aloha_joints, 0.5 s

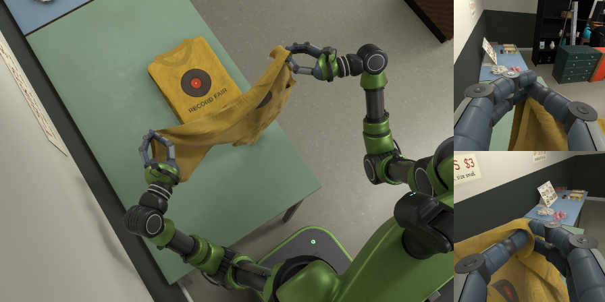R joints 21 15 120 84 -93 50, 624 -200 1405, 88 45 -15, 46 -89 0, 0, tips 0 -10 146, 12 7 147, -12 7 148. L joints 29 23 122 86 -95 60, 621 277 1479, 93 -34 -14, -35 -94 0, 0, tips 0 3 144, 12 -1 145, -12 -7 147. Torso joints 840. Base. Camera 155 356 2715, 24 -16 -96, -59 -81 -1
[0.511, 0.401, 2.137, 1.506, -1.657, 1.054, 0.00, 0.000, 0.003, 0.144, 0.012, -0.001, 0.145, -0.012, -0.007, 0.147, 0.363, 0.254, 2.090, 1.466, -1.630, 0.871, 0.00, 0.000, -0.010, 0.146, 0.012, 0.007, 0.147, -0.012, 0.007, 0.148, 0.840, 0.000, 0.000, 0.000]

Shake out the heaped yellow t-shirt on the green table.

[0.561, 0.356, 2.087, 1.518, -1.699, 0.979, 0.00, 0.000, -0.018, 0.132, 0.012, 0.013, 0.137, -0.012, 0.013, 0.137, 0.407, 0.319, 2.141, 1.476, -1.658, 0.993, 0.00, 0.000, 0.016, 0.131, 0.012, -0.013, 0.136, -0.012, -0.014, 0.137, 0.840, 0.000, 0.000, 0.000]
